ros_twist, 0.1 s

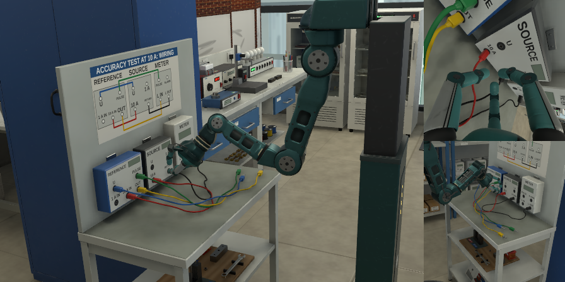R 585 60 925, 79 -18 -59, 12 -90 43, 21, tips 0 -19 151, 15 9 152, -17 10 151. Base. Camera -275 1485 1535, 42 -86 -30, -90 -43 -5

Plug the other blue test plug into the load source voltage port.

twist: {linear: {x: -0.175, y: -0.172, z: 0.090}, angular: {x: -0.10, y: 0.29, z: -1.09}}
gripper: {position: 0.028}
thumb: {thumb_x: 0.000, thumb_y: 0.000, thumb_z: 0.000}
index: {index_x: 0.000, index_y: 0.000, index_z: 0.000}
middle: {middle_x: 0.000, middle_y: 0.000, middle_z: 0.000}
cmd_vel: {linear: {x: 0.000, y: 0.000}, angular: {z: 0.00}}
